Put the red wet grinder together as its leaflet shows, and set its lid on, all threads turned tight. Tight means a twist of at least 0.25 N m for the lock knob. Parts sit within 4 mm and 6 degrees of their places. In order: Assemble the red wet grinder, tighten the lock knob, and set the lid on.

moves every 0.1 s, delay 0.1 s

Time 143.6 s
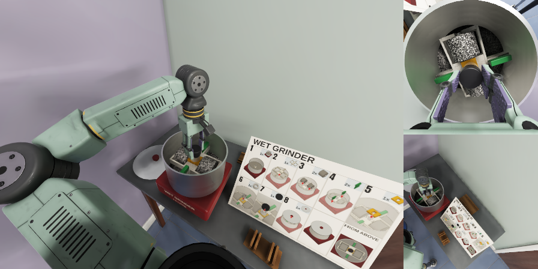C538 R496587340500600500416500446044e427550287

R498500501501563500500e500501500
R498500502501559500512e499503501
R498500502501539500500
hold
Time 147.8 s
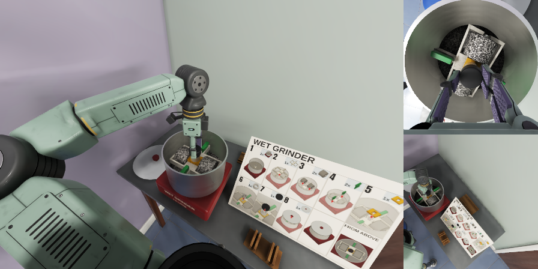C538 R495587340500600500511500599044e428542282

R500500500500550500500
R500500500500563500500e496525514
R500500500500564500500e498516509
R500500500500563500500e499503501
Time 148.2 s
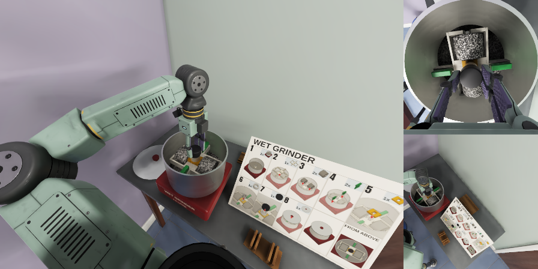C538 R495587340500600500577500563044e427550287

R500500500500564500500e500497498
R500500499500565500500e500499499
R499500499500564500500e500500499
R499500499500563500500e500497497
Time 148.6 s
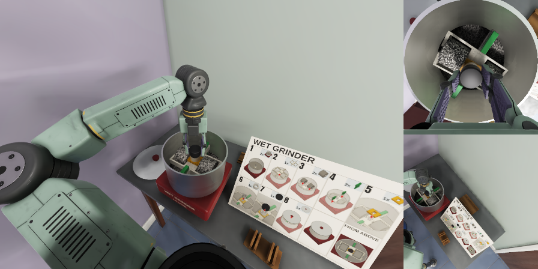C538 R495587341500600500599500490044e427549287

R499500499500563500500e499502500
R499500499500564500500e499502500
R498500499500563500500e500499499
R498500499500564500500e500499499
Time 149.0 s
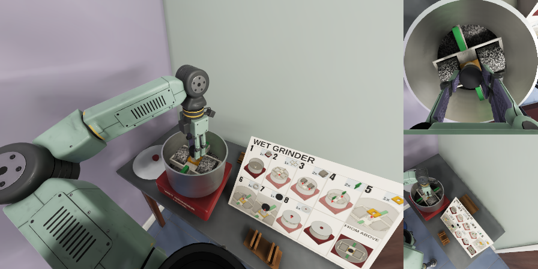C538 R496587340500600500555500416044e427550287

R498500499500565501500e500499499
R498500500500564501500e500497498
R498500500500564501500e499502500
R498500500500563500500e499502500
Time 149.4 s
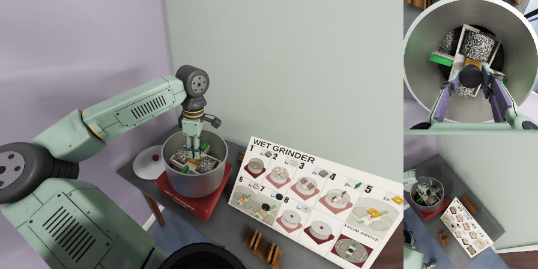C538 R496587340500600500467500406044e427550287

R497500500500560500500e500499499
R498500501500548500500e500494496
R498500501501532500500
R498500501501523500500
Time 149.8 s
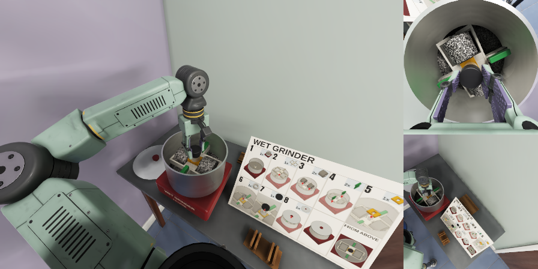C538 R496587340500600500412500453044e427549287

R498500501501521500500e499502500
R498500501501521500500e500493495
R498500501501523500500
R498500501501537500500e500499498
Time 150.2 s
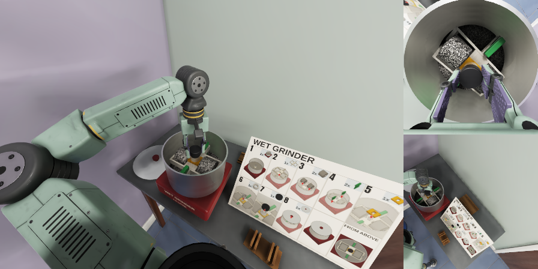C538 R496587340500600500402500482044e427550287

R498500501500548500512e500502501
R498500501500537500500
hold
R500500500501503500500
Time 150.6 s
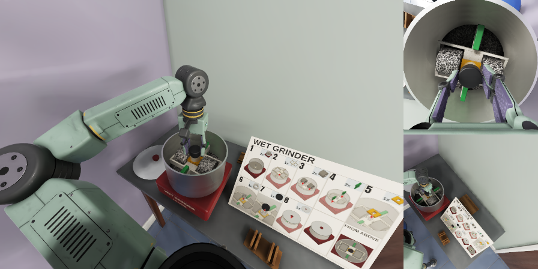C538 R495587340500600500405500532052e427550287

R501500500501496500500
R500500500500475500500
R500500500500452500500e504475487
R500500500500439500500
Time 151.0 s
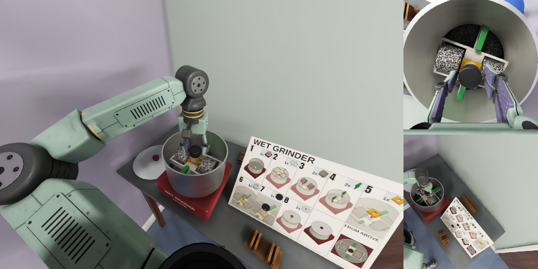C538 R495587340500600500400500502056e427546285

R500500500500436500500e504480488
R499500500500436500500e502493496
R500500501500436500500e501497499
R500500500500436500500e500499499
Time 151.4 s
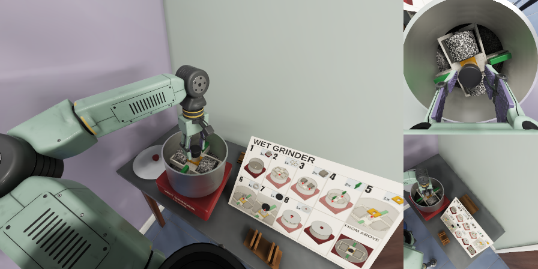C538 R495587340499600500428500430056e428541282

R500500500500436500500e499501500
R500500500500436500500e499499498
R500500500501437500500e499499498
R500500500500436500500e499501499
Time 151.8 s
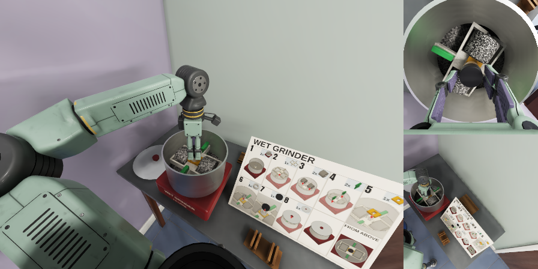C538 R495587340500600500521500402056e428540282

R500500500500436500500e498505502
R500500500500437500500e500501501
R500500500500435500500e500500500
R500499500500436500500e500500500
